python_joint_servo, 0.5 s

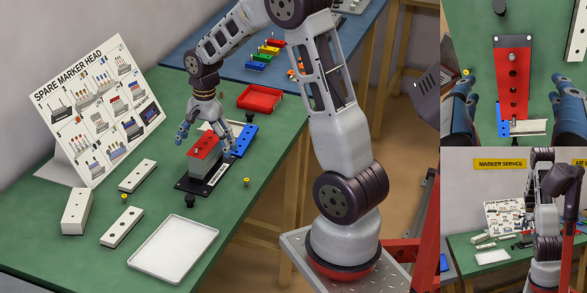R joints 70 20 116 0 44 -21, 452 -442 99, -1 0 -100, 66 -75 -1, 126, tips 19 -72 147, 18 73 147, -18 73 147, -18 -74 147. Torso joints 378. Base. Camera 1003 909 1078, -33 -76 -56, -91 41 0
arm.servo_j([1.225, 0.343, 2.030, -0.007, 0.772, -0.368])
arm.gripper.move(0.126)
arm.move_thumb(0.019, -0.072, 0.147)
arm.move_index(0.018, 0.073, 0.147)
arm.move_middle(-0.018, 0.073, 0.147)
arm.move_ring(-0.018, -0.074, 0.147)
torso.move(0.378)
base.move(0.000, 0.000, 0.000)

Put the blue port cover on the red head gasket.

arm.servo_j([1.239, 0.279, 1.979, -0.006, 0.887, -0.382])
arm.gripper.move(0.096)
arm.move_thumb(0.019, -0.057, 0.147)
arm.move_index(0.018, 0.054, 0.147)
arm.move_middle(-0.018, 0.054, 0.147)
arm.move_ring(-0.018, -0.054, 0.147)
